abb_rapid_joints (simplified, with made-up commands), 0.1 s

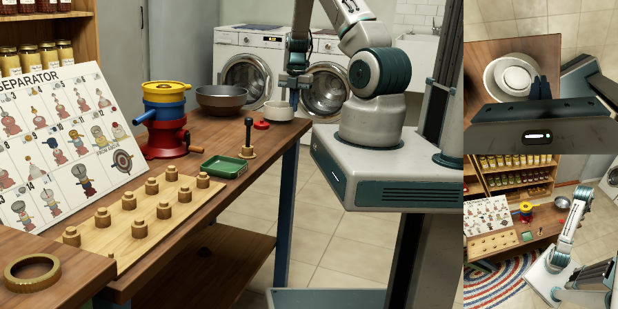R joints 65 44 -22 100 21 41 20, 130 -522 54, -1 0 -100, -89 46 1, 1. Torso joints 438. Base. Camera 452 1053 451, -7 -94 -34, -100 6 3
MoveAbsJ [64.9,44.3,-21.7,99.5,21.3,40.6,20.1], v10, fine, tool0;
g_MoveTo 1.2;
Set_torso [438.0];
Set_base [0.0,0.0,0.0];

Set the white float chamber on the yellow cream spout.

MoveAbsJ [60.0,39.6,-23.2,103.1,20.1,41.9,23.8], v300, fine, tool0;
g_MoveTo 0.0;
